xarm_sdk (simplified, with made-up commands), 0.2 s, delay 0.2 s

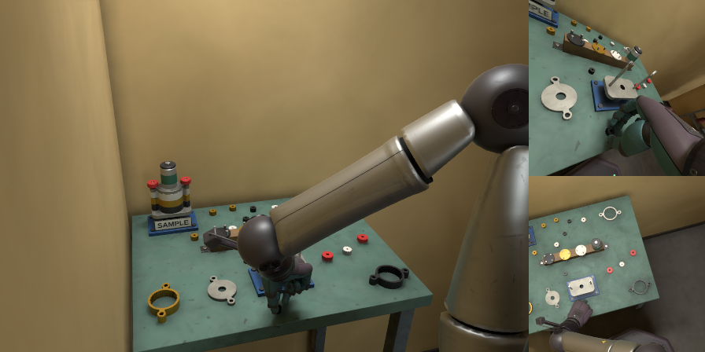R 402 90 26, -1 0 -100, 64 -77 0, 15, tips 15 32 124, 24 62 125, 6 62 126, -10 41 66, -22 39 60. Base. Camera -135 406 585, 80 -42 -43, -45 -89 2
arm.set_servo_cartesian([401.8, 90.2, 26.4, -179.7, 0.3, 39.7])
arm.set_gripper_position(133)
arm.move_thumb(15.0, 31.7, 124.5)
arm.move_index(23.7, 61.7, 125.4)
arm.move_middle(5.9, 61.6, 125.5)
arm.move_ring(-10.0, 40.6, 66.1)
arm.move_little(-21.7, 38.8, 59.7)
base.move(0.0, 0.0, 0.0)

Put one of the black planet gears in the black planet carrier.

arm.set_servo_cartesian([402.3, 90.1, 14.5, -179.8, 0.3, 39.8])
arm.move_thumb(15.1, 31.5, 124.5)
arm.move_index(23.9, 61.9, 124.6)
arm.move_middle(5.9, 61.5, 125.6)
arm.move_ring(-10.0, 40.7, 66.2)
arm.move_little(-21.3, 39.1, 60.2)
base.move(0.0, -0.1, 0.0)
